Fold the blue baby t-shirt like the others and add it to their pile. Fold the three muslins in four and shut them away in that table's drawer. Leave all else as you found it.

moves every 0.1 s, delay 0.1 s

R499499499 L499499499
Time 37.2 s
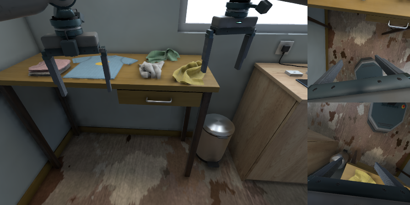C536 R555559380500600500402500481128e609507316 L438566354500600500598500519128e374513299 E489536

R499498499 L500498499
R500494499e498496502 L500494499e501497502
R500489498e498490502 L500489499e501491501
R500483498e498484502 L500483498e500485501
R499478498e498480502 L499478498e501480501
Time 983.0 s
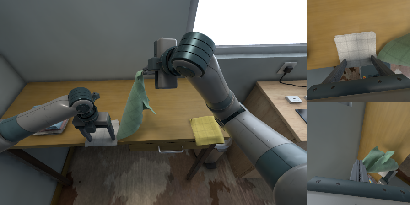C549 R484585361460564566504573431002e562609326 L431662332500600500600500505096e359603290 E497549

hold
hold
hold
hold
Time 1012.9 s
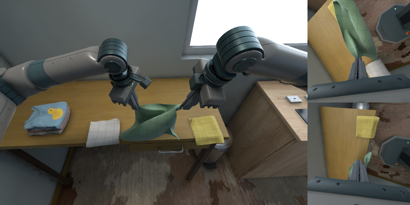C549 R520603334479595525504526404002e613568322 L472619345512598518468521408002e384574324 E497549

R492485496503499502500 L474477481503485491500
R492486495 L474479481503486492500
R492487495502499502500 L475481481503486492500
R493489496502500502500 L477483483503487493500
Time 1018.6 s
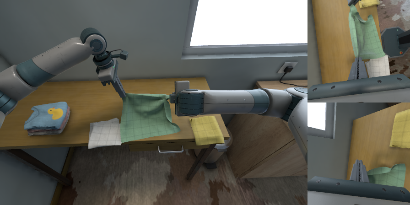C549 R517630374497565576503576435002e604590321 L456627370521598502505501400002e376579318 E497549

L500500500
hold
hold
hold
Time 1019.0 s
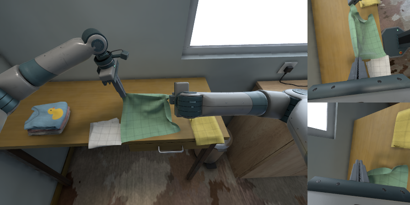C549 R517631375497564577503577436002e603590321 L457628371521598501505500400002e377579318 E497549

hold
R499503505502499500500 L499502501499500500500
R497507511503498500500 L498506504497500501500
R495513519505498500500 L497512508495500501500
R494516525506497501500 L497515510493500501500
R493519527508496501500 L496517511493500501500
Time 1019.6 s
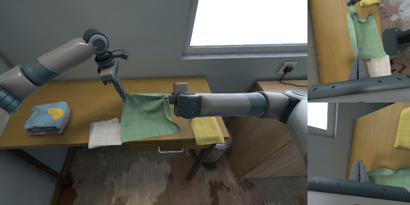C549 R516633378496562579504579439002e603592321 L456630372520598498505497400002e379579319 E497549

R493520526508496501500e498510496 L496518510493500502500
R492521524507496501500 L495518509493500502500
R491521523506496501500 L496518507493500502500
R492521522505496501500 L495518507494500502500
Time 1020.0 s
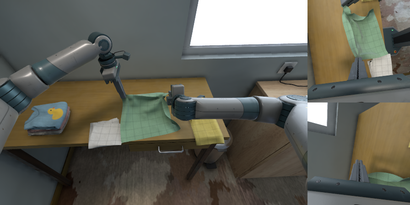C549 R513640387492555583506584446002e602595319 L455637376519598489505488401002e384581322 E497549

R492522520503496500500 L496518506495500502500
R492521518503495500500 L496518505495500502500
R492520517 L496518503495500502500
R493518513502496501500 L497515502495500501500
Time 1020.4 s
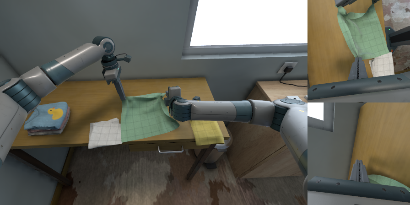C549 R511648395488551585508586450002e600599319 L453643378517597482505481402002e389582324 E497549

R494514510501497501512 L497512501496500501500
R498508506501498500500
R500502503501499500524
R503497501 L499500499
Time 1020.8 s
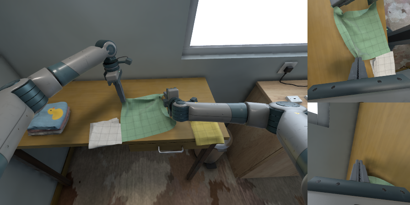C549 R509654399485550585509587451002e599601318 L452648379516596476505475403002e393584325 E497549

R505495500500500500528
R508494501
R512494502500500500512
R516493503e512491498
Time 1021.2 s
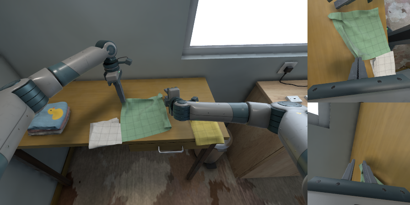C549 R510653400484549586510587452030e600601318 L452648379515596477505476403002e393584325 E497549

R520492503500501500500e514488498
R520490501496504500500
R519488499493507499500
R517484497489510499500 L500499499
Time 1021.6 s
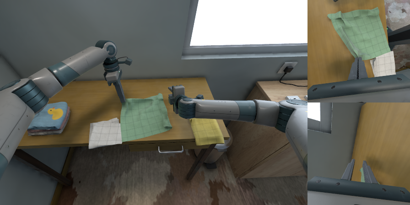C549 R516651401486550585509586450032e604597317 L452648379515596477505475403002e393584325 E497549

R516481493486511498500
R514477488482508498500
R511476483480505498500
R509475479481502498500
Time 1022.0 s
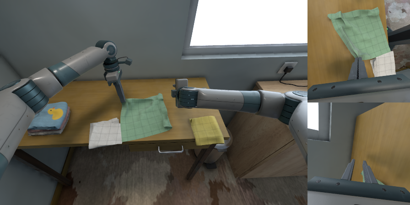C549 R522645399495563578504578437032e605590320 L452648379515596477505475403002e393584325 E497549

R506477478483500499500
R503484484488500499500
hold
hold
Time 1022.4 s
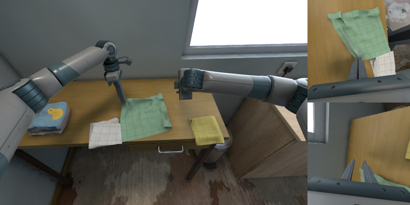C549 R524638393497577564504564423032e607581323 L452648379515596477505476403002e393584325 E497549

R499498499
hold
hold
hold
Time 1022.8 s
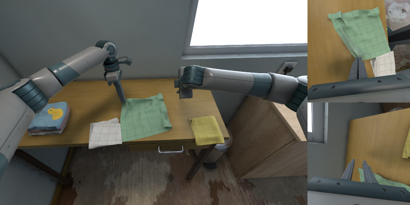C549 R524637392498578562504562422032e606580323 L452648379515596477505475403002e393584325 E497549

R494499493496500500510
R486500488491500500526
R478502481485500500500
R472504475481500499517
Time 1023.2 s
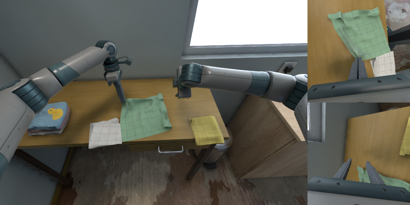C549 R522637390498582557504557418058e604579325 L452648379515596477505476403002e393584325 E497549

R469507471479500499500
R469508469478500499511e465495518
R469511467478498498500
R470514466478496498509
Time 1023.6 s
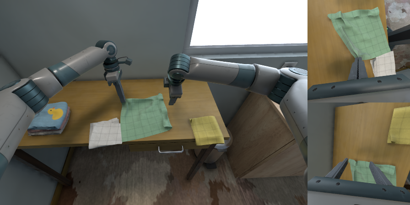C549 R512640381499594535504535407086e595578330 L452648379515596477505475403002e393584325 E497549

R470519464479493498500
R472523464480492498505
R476524467483493498500
R481521472486494499500
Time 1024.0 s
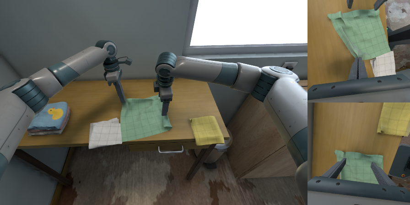C549 R502647369500599511512511401100e584579334 L452648379515596477505476403002e393584325 E497549

R488514482491496499500
hold
R498501496
hold
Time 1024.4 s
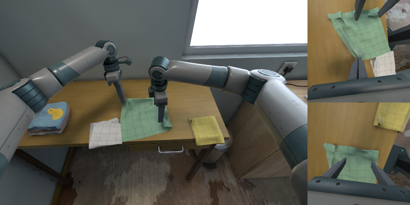C549 R498652364501600501517501401100e578583335 L452648379515596477505476403002e393584325 E497549

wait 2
R500503499
R500506499
R499510499
R499512499
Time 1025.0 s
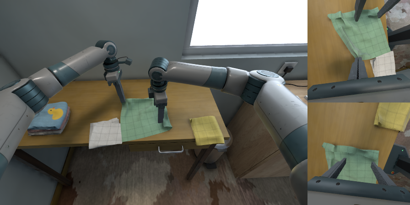C549 R497653364501600501517501401100e577583335 L452648379515596477505476403002e393584325 E497549

R499514499
R500515499
R502514499
R504513499
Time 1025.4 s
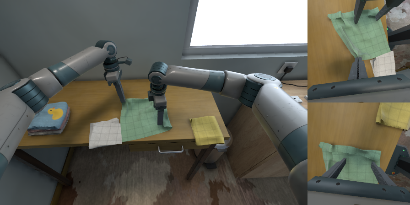C549 R497658364501600501517501401100e576586334 L452648379515596477505476403002e393584325 E497549

R506509500
R508505500
R511501501
R514499501
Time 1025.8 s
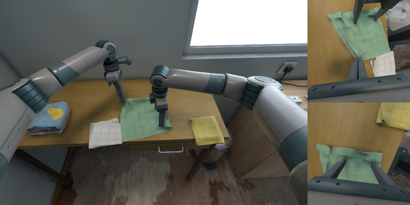C549 R499662364501600501517501401100e578588333 L452648379515596477505476403002e393584325 E497549

R517498502
R519499502
R519499503
R518499502
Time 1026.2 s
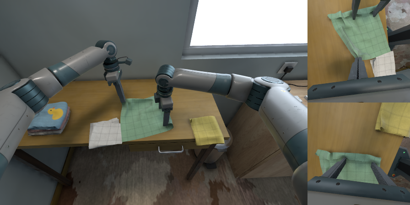C549 R505662365501600501517501401100e582587332 L452648379516596477505476403002e393584325 E497549

R518498502
R518497501
R518496502
R518495502
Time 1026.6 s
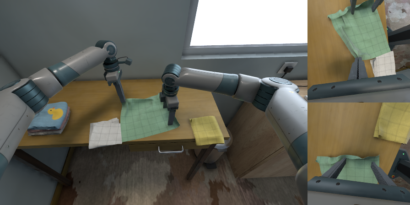C549 R511661366501600501517501401100e587587330 L452648379515596477505475403002e393584325 E497549

R518495502e513493497
R518494501
R518492501
R517491501
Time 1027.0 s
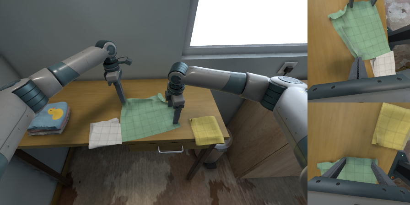C549 R517660367501600501517501401100e592585329 L452648379515596477505476403002e393584325 E497549

R515490501
R513491500
R511492500
R508493499
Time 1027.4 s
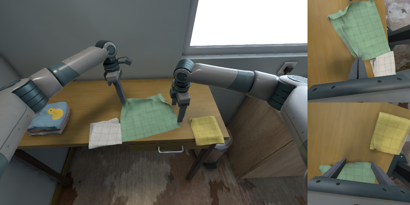C549 R522657367501600501517501401100e597583328 L452648379515596477505475403002e393584325 E497549

R505495499
hold
hold
hold
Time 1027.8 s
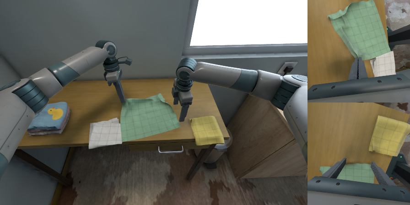C549 R524656367501600501517501401100e599582327 L452648379515596477505475403002e393584325 E497549

R497498500
R493497500500499500497
R488497501
R484497501500498500500
R482497502500498500500
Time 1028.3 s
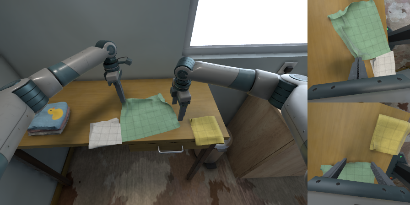C549 R521655368501600501518501402097e597582328 L452648379515596477505476403002e393584325 E497549

R481497502500497500497
R483498501500497500500
R484498500500497500500
R488499500500497500500
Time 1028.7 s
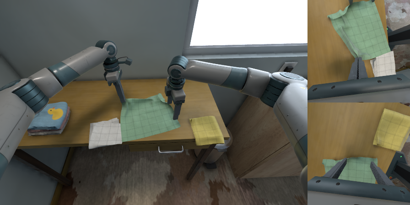C549 R515655369501600500521500402094e592582330 L452648379515596477505476403002e393584325 E497549

R490500499501497500500
R492502498501497500500
R493505498500498500497
R495509498500498500500
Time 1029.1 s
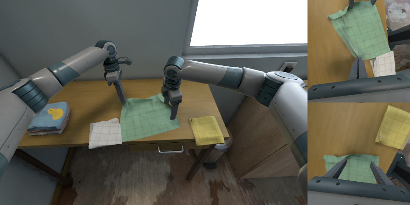C549 R512655369501600501524501403092e588582331 L452648379515596477505476403002e393584325 E497549

R496511498500498500500
R497511498500498500500
R498510498500498500500
R499509498
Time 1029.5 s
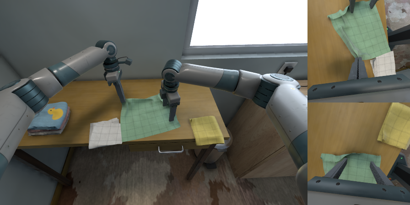C549 R510659368501600501527500404091e587584331 L452648379515596477505476403002e393584325 E497549

R500508498
R500506499
R500505499
R500503499
